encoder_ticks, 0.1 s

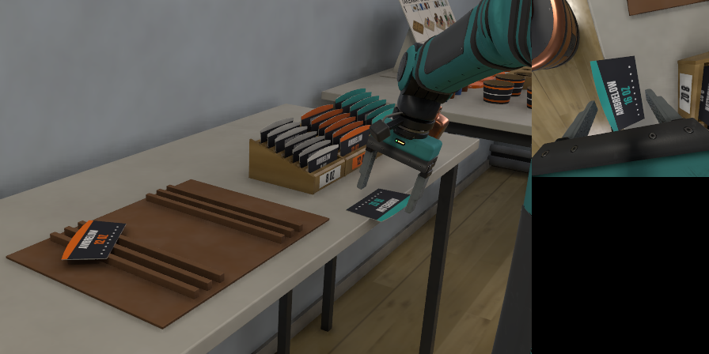R joints 58 -9 119 12 63 30, 369 -416 19, 23 -1 -97, 97 -6 23, 85. Camera 16 602 430, 48 -81 -34, -86 -51 2
2710,1948,3397,2188,2765,2394,85

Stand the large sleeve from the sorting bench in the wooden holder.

2783,1917,3443,2367,2710,2231,85
